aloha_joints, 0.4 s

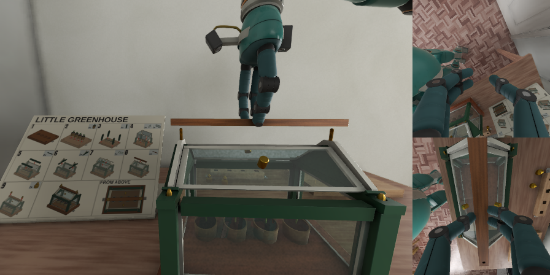R joints 114 93 -82 131 116 -90 101, 315 -266 251, 2 -1 -100, 77 -64 2, 18, tips 0 -18 145, 12 18 146, -12 18 146. L joints 120 90 -78 123 -56 98 76, 314 256 313, -1 0 -100, 97 25 -1, 28, tips 0 23 146, 12 -22 146, -12 -22 147. Torso joints 482. Base. Head -38 8. Camera 181 -57 247, 78 -61 -14, -61 -79 0
[2.095, 1.571, -1.367, 2.152, -0.976, 1.716, 1.324, 0.22, 0.000, 0.023, 0.146, 0.012, -0.022, 0.146, -0.012, -0.022, 0.147, 1.981, 1.617, -1.425, 2.279, 2.022, -1.573, 1.769, 0.14, 0.000, -0.018, 0.145, 0.012, 0.018, 0.146, -0.012, 0.018, 0.146, 0.482, 0.000, 0.000, 0.000, -0.662, 0.140]

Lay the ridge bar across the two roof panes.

[2.095, 1.571, -1.367, 2.152, -0.976, 1.716, 1.324, 0.22, 0.000, 0.023, 0.146, 0.012, -0.022, 0.146, -0.012, -0.022, 0.147, 1.960, 1.615, -1.435, 2.292, 1.993, -1.556, 1.774, 0.03, 0.000, 0.008, 0.132, 0.012, -0.004, 0.137, -0.012, -0.004, 0.137, 0.482, 0.000, 0.000, 0.000, -0.662, 0.140]
